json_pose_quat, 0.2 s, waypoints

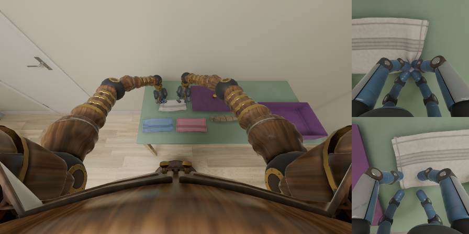R 800 -67 836, 0 5 -100, 70 71 4, 52, tips 0 -36 179, 36 0 179, 0 36 179, -36 0 179. L 788 134 821, 0 -6 -100, -71 70 -4, 10, tips 0 17 176, 11 0 173, 0 -12 173, -13 1 174. Base. Head 0 62. Camera 104 1 1786, 46 0 -89, 0 -100 0
{"right": {"position": [0.800, -0.067, 0.836], "rotation": [0.010, -0.379, -0.925, -0.024], "gripper": 0.052, "thumb": [0.000, -0.036, 0.179], "index": [0.036, 0.000, 0.179], "middle": [0.000, 0.036, 0.179], "ring": [-0.036, 0.000, 0.179]}, "left": {"position": [0.788, 0.134, 0.821], "rotation": [0.012, 0.388, -0.921, 0.025], "gripper": 0.010, "thumb": [0.000, 0.017, 0.176], "index": [0.011, 0.000, 0.173], "middle": [0.000, -0.012, 0.173], "ring": [-0.013, 0.001, 0.174]}, "base": [0.000, 0.000, 0.000], "head": [0.000, 1.083]}

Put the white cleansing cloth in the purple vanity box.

{"right": {"gripper": 0.060, "thumb": [0.000, -0.039, 0.179], "index": [0.039, 0.000, 0.179], "middle": [0.000, 0.039, 0.179], "ring": [-0.039, 0.000, 0.179]}, "left": {"position": [0.788, 0.133, 0.819], "rotation": [0.012, 0.388, -0.921, 0.027], "gripper": 0.000, "thumb": [0.000, 0.003, 0.168], "index": [-0.005, 0.000, 0.162], "middle": [0.000, 0.004, 0.163], "ring": [0.005, 0.000, 0.163]}, "head": [0.002, 1.083]}
